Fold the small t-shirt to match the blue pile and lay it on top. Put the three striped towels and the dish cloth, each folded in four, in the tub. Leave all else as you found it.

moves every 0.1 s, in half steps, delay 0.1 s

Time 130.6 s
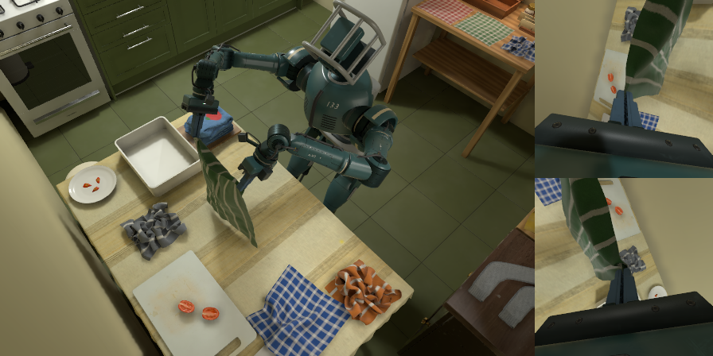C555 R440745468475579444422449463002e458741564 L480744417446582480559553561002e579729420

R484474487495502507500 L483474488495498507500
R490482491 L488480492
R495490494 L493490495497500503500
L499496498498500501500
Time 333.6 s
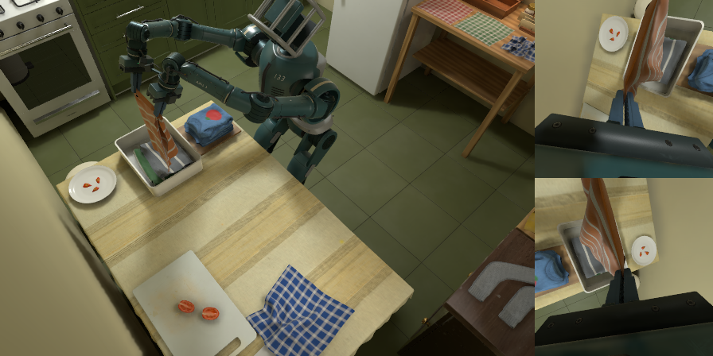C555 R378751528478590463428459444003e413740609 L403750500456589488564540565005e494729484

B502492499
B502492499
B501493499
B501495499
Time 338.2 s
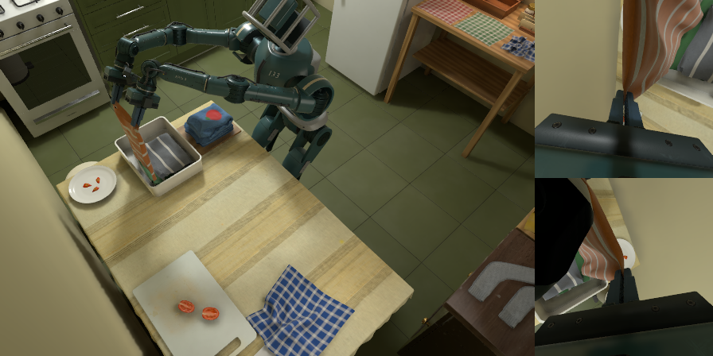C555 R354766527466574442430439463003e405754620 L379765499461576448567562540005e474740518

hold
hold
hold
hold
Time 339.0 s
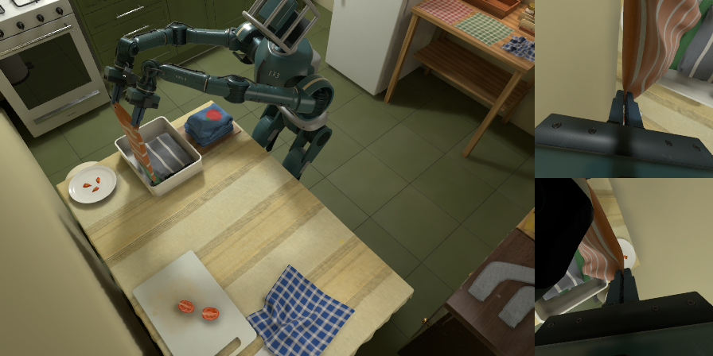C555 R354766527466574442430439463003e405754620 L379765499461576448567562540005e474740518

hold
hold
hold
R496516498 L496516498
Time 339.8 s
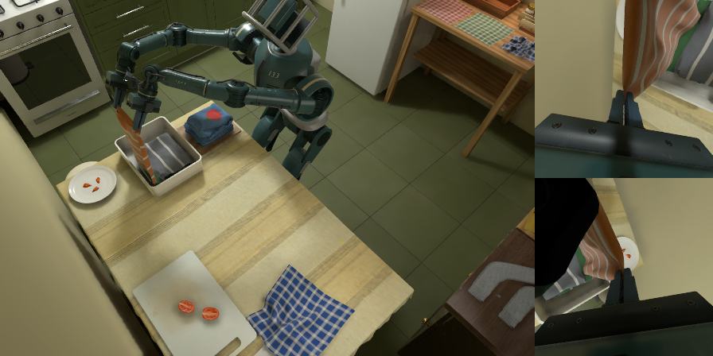C555 R355773528468576444430441460003e405756622 L380771500462578450568560542005e474741514

R551526543513496487500 L553526542515496487500e514484460
R552528547514494486500 L553528545514496483500e512490477
R551530546516494484500 L551530546514496483500
R550534544516494484500 L551536543514496483500
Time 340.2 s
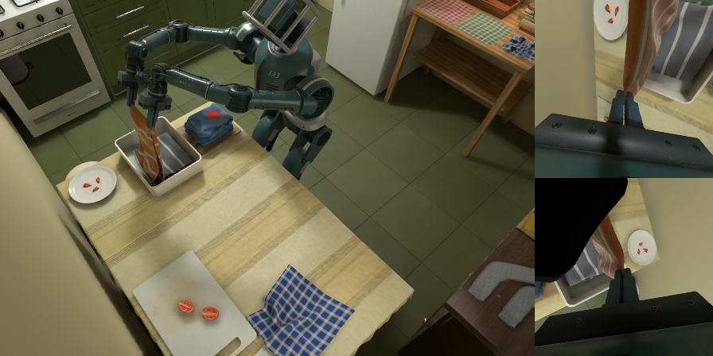C555 R366779538477584450426451453003e405757630 L391777509470585458572549549005e477739505

R547538541516494484500 L549540540516496484500
R545542538514494486500 L545544538516498484500
R544548537514494486500 L544546537515498487500
R538552533514496486500 L540552532515498487500
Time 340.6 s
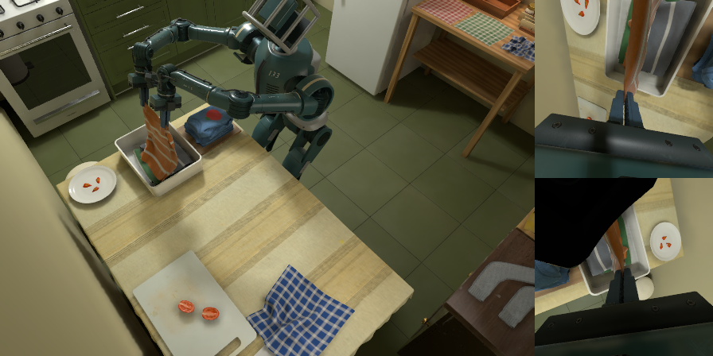C555 R376788546488590459424465445003e406760636 L401786518481592467575535556005e477741500

R534556529513496487500 L534556529514498488500e502522483
R529560525511496488500 L529562525512498490500
R524562522509496490500 L524562519509498490500
R517556514508496494500e503514510 L517558514508498491500
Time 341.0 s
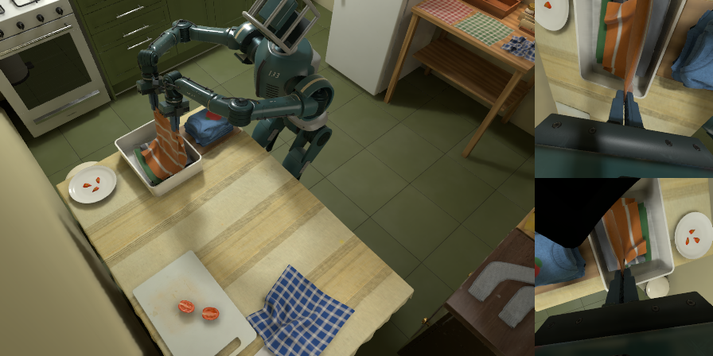C555 R383800552497594467423477441003e407764640 L408798523489596475577524560005e478746496

R512550508506498495500e502512506 L512550511505498493500
R507538505e500506500 L508538506503500497500
R505526503502500496500e500504500 L505526503503500497500
R501512502e500502500 L503514500
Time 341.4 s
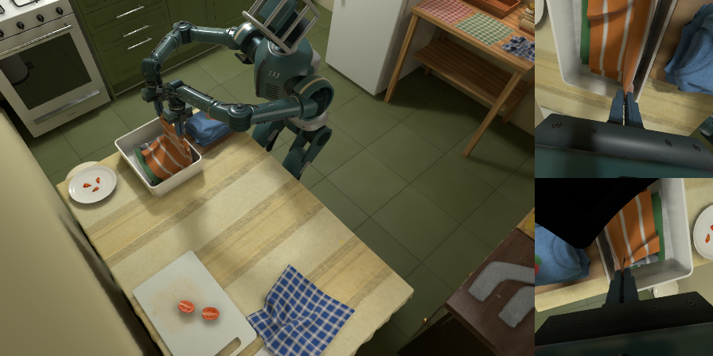C555 R385809554501595470423481439003e407766641 L410807525493597479577519561004e477752495

Re500502500
hold
hold
hold
hold
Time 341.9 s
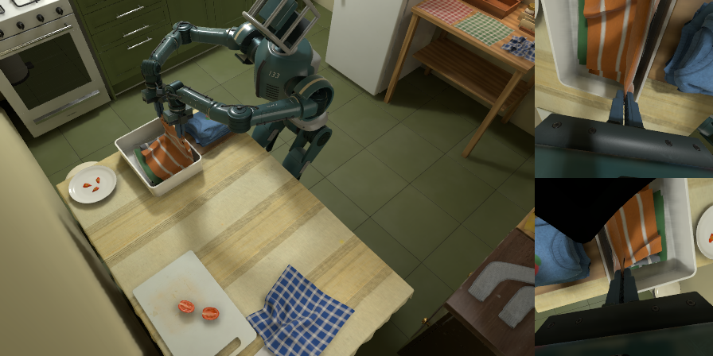C555 R385811554502595470423482439003e407767641 L411809525494598479577518561004e477754495

hold
hold
hold
hold
R495504488500500503500 L494506487500500503500
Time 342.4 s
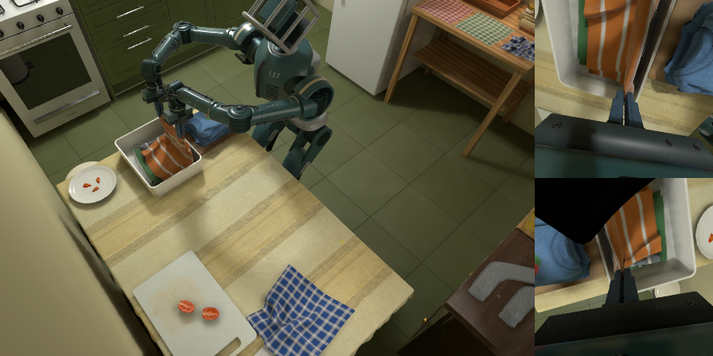C555 R385811554502595470423482439003e407767641 L411809525494598479577518561004e477754495

R488510473499500506500 L487510475501500507500
R482518460498502507500 L481518461501500510500
R479524455496502508500 L479524455502502512500
R479528455498502507500 L479530455503502510500
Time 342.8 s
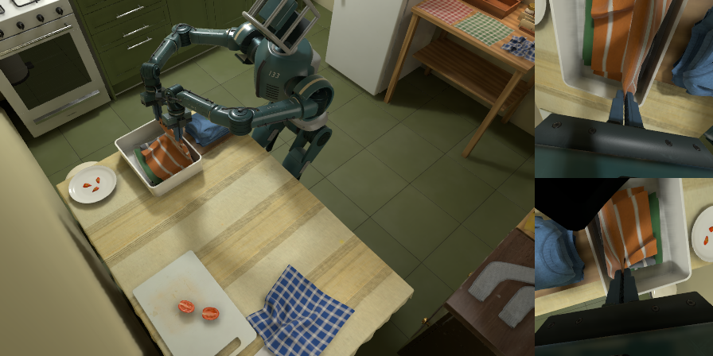C555 R383812549499595469423479439003e406768637 L408811521489597479576521561004e478755493

R480532457497500505500 L478534458502500509500
R480536460498500504500 L480536460501500507500
R479540463498502504500 L479540463501500507500e507516489
R481542464498502504500 L479542465502500509500
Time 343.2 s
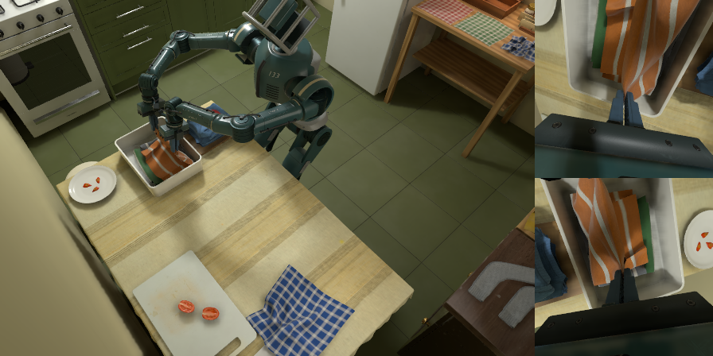C555 R378819540495595468424475440003e405771629 L403818512483597481575525561004e480759488

R480542467497502505500 L479544468502500509500
R480546470499500506500 L480546470501500507500
R481548474 L481548474502500506500
R480548483500500503500 L479548484502500506500
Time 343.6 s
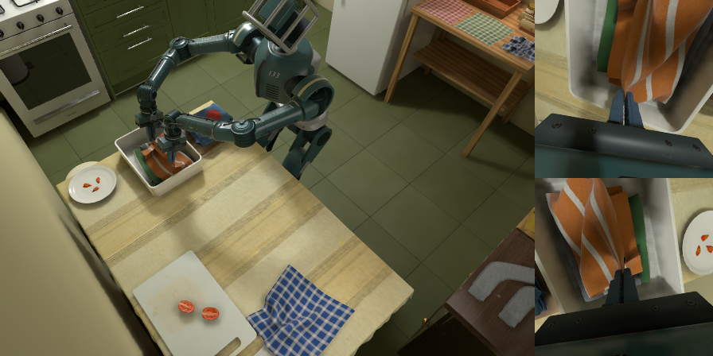C555 R374829533491594467424472441003e406775621 L399827505478596482573529562004e481764487

R478548489500502503500 L476546494504500505500
R476538502 L474536506504500505500
R473526515 L474524516
R478512518498500501500 L478512518503500503500
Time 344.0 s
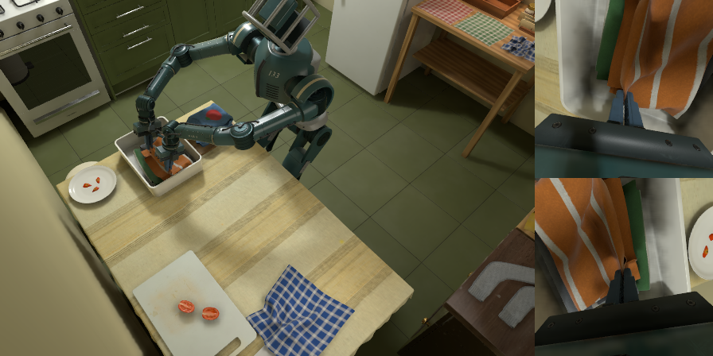C555 R370837530490594467424471441003e407779616 L395836502475596484573529562004e479771491

R484506516 L486506517503500503500
R492502509 L492502509
hold
hold
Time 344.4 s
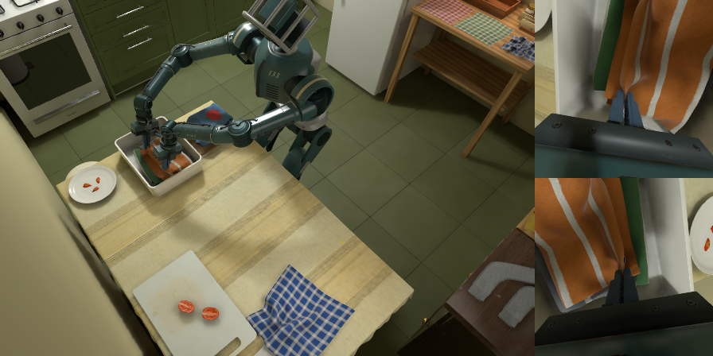C555 R366840533489594467424471442003e407780618 L391839506473595486572530563004e477773495

R500500500
R500500500500500500535 L500500500500500500533
R499500498 L499500498
hold
R497500497 L497500497
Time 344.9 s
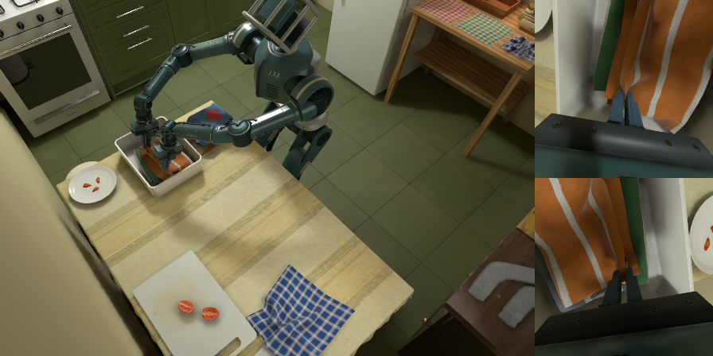C555 R366840533489594467424471442015e407780618 L390838506473595486572530563004e477773495

R496500495 L495500497
R495500494 L493500495
R492500494 L493500495
R492496494 L494496492
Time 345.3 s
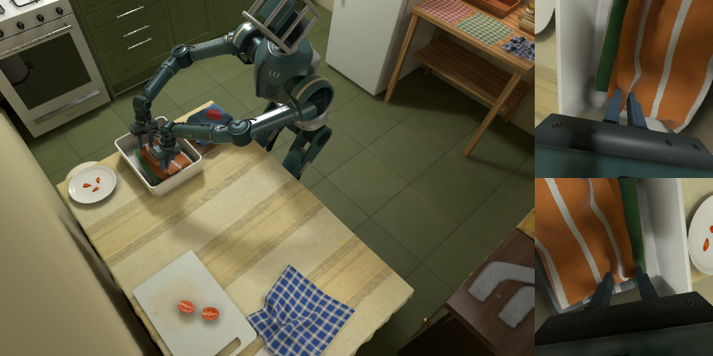C555 R365840533489594467424471442038e407780616 L390838505473595486572530563012e477773497

R493490495 L493490495
R496480495 L495480497
R497470497 L496470498
R499458498 L497458497
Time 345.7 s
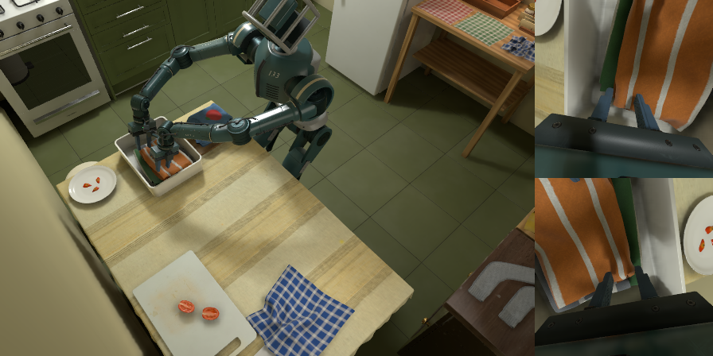C555 R364838532489594467424471442038e407779615 L388836504473595486572530563037e476773498

R498446501e494470505 L499448498
R498434501e493464504 L500434500
R498424501e494462502 L500424500e501454489
R500420500 L500418500e502452496
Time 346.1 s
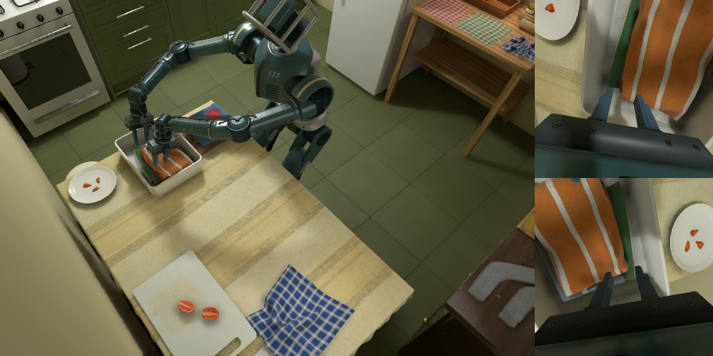C555 R363829531489594467424470442038e406773615 L388827504473595486572530563037e476767496

R498420501 L500420500e500452500
R498436501 L500436500e501466502
R498452501 L500452500
R500476500 L500476500
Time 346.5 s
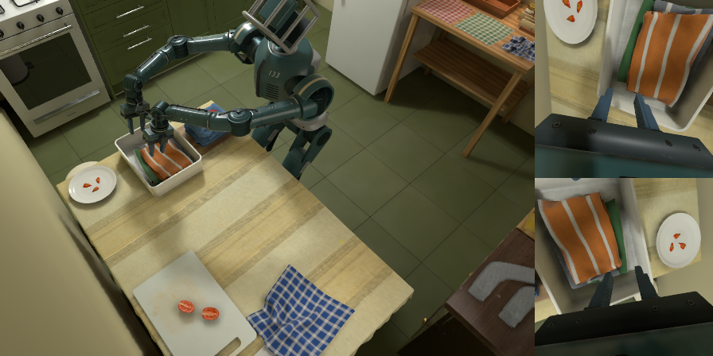C555 R363811532489594467424470442038e405766616 L388809504472595486572530562037e477757495

R502490499 L500492500
hold
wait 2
B500501501
B500504501
